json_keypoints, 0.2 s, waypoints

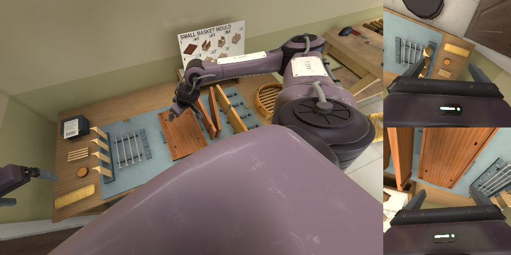R 472 -232 235, 35 5 -94, -25 97 -4, 110. L 438 332 334, 0 0 -100, 0 100 0, 110. Base. Head -36 61. Camera 109 -39 823, 38 -28 -88, -59 -80 0
{"right": {"points": [430.9, -237.9, 347.1, 488.7, -294.9, 237.4, 456.1, -169.2, 231.9]}, "left": {"points": [438.3, 332.3, 454.1, 438.1, 397.2, 334.1, 438.0, 267.2, 334.2]}, "base": [0.0, 0.0, 0.000], "head": [-0.636, 1.071]}

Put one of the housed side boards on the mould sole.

{"right": {"points": [418.4, -293.5, 353.3, 448.6, -358.3, 237.1, 439.2, -228.6, 235.1]}, "left": {"points": [438.3, 332.5, 454.2, 438.0, 397.2, 334.1, 438.0, 267.2, 334.4]}, "base": [0.0, 0.1, 0.000]}
